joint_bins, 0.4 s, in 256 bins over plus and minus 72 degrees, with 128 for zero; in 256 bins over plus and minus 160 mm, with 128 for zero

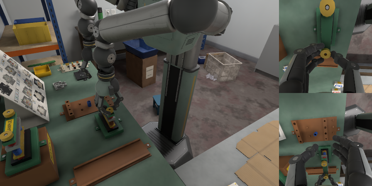R joints 121 32 -120 126 -65 14 13, 423 -144 184, 0 -1 -100, -98 22 0, 39, tips 0 -29 145, 23 28 147, 0 28 147, -23 28 147. L joints 106 23 -111 108 -71 7 159, 490 85 141, 4 0 -100, -97 26 -3, 27, tips 0 22 145, 23 -12 144, 0 -22 147, -23 -10 143. Torso joints 742. Base. Camera 750 564 600, -54 -61 -58, -75 66 0

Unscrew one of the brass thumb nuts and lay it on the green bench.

128 128 128 128 128 128 128 78 128 128 128 128 128 128 128 128 128 128 128 128 136 127 117 129 141 135 39 76 128 134 128 128 119 130 128 126 127 128 119 130 127 128 128 128
